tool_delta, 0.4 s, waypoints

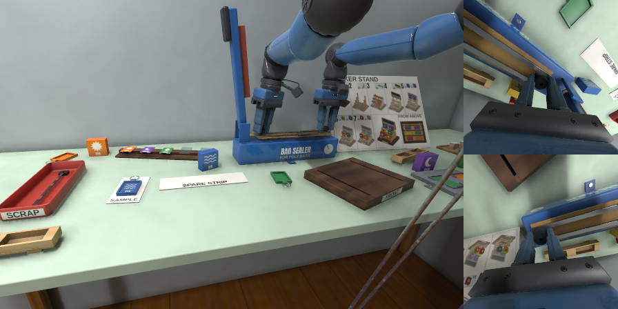R 328 195 784, 0 100 0, -99 0 -14, 27. L 100 194 727, -14 99 -2, -74 -12 -67, 27. Base. Camera 299, 1 37 93, 100 -3 0

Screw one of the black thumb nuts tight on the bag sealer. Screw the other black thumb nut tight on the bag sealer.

R499499500501500609491 L500500501498502606491 B500500500
